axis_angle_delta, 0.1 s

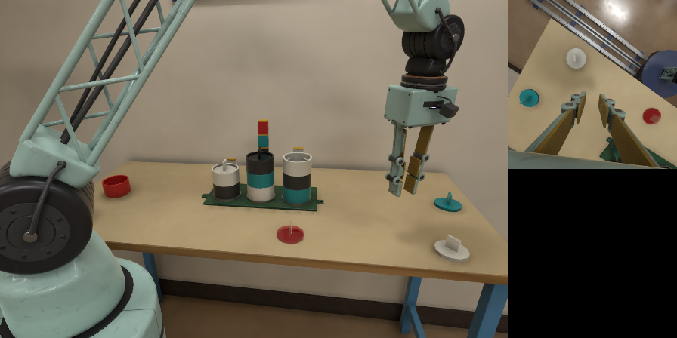R 304 -696 928, 1 2 -100, -23 97 1, 34. Base. Camera -392 -301 1289, 92 -3 -39, -5 -100 -3

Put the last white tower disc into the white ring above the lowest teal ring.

position: -3.5 -4.0 -1.7; rotation: -0.19 0.04 0.98 5.1
